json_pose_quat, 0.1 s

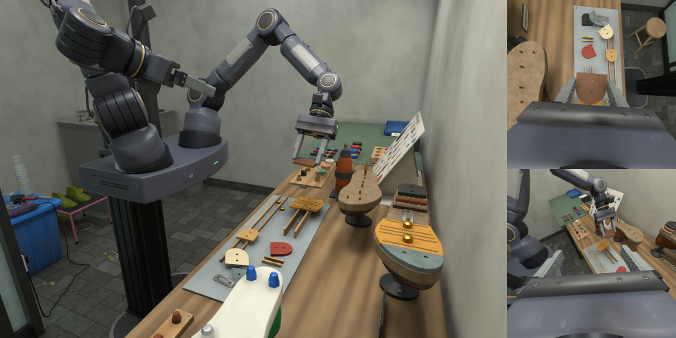R 317 -221 1203, 35 85 -41, 90 -42 -11, 110. L 509 17 993, -12 -55 -82, -99 10 7, 58. Base. Camera 728 -788 1249, -41 85 -33, 90 43 -2
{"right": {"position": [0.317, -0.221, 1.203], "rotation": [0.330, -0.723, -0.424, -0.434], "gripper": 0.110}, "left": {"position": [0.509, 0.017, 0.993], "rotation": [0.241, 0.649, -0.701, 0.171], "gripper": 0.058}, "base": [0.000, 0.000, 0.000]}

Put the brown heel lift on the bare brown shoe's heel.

{"left": {"position": [0.534, 0.060, 1.007], "rotation": [0.213, 0.665, -0.694, 0.176], "gripper": 0.048}}
